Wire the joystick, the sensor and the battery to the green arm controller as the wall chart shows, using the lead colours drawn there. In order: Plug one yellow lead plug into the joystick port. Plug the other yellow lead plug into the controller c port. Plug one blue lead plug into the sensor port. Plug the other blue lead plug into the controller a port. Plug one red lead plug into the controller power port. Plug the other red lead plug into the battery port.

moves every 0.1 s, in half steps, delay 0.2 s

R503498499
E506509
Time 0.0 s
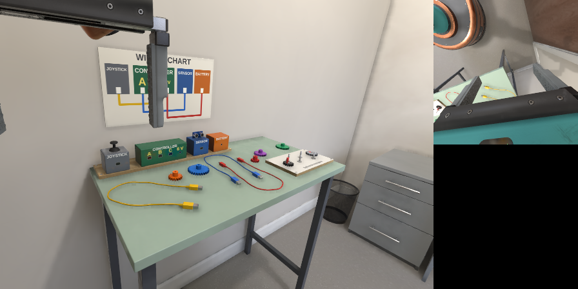C518 R472513298500600500411500454110

E522533
E544568
E567603
E583628
E590638
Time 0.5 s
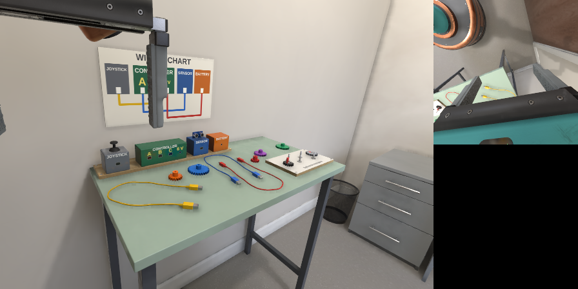C518 R472513297500600500411500454110

E586632
E572610
E549575
hold
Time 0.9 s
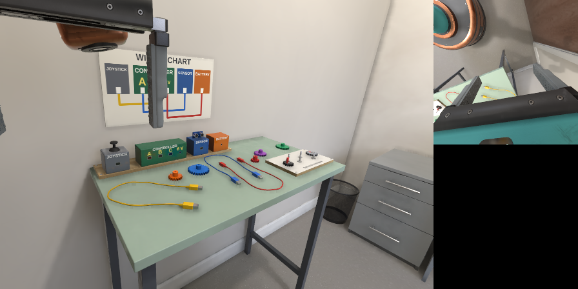C518 R472513297500600500411500454110

hold
hold
hold
hold
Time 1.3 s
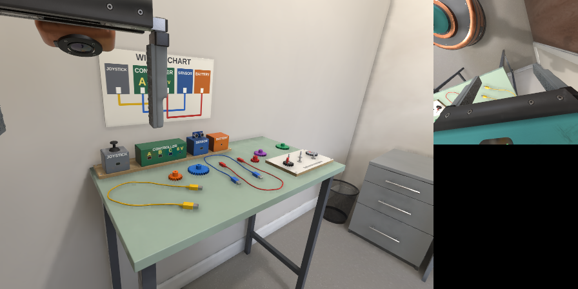C518 R472513297500600500411500454110

hold
R505506516502508501490
R508516536504516502479
R513534572505534503500
R518548600509552504490
